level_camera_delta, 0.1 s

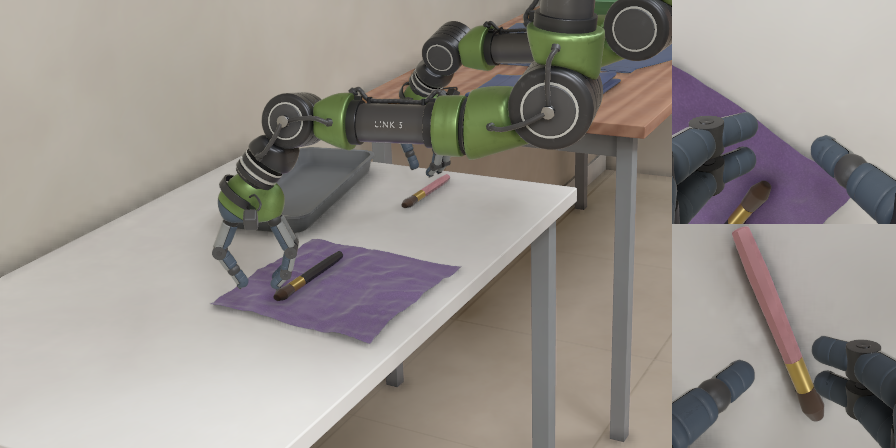R 116 658 1945, 0 100 0, 66 0 -75, 34, tips 0 -26 145, 12 25 146, -12 25 146. L -151 634 1433, 0 100 0, -100 0 3, 32, tips 0 25 146, 12 -24 146, -12 -24 146. Base. Camera 718, -3 37 93, 100 7 0

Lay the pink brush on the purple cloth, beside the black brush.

R502527499501500500501t500500500i500501500m500501500 L500500500500500500501t500500500i500500500m500500500 B500500500
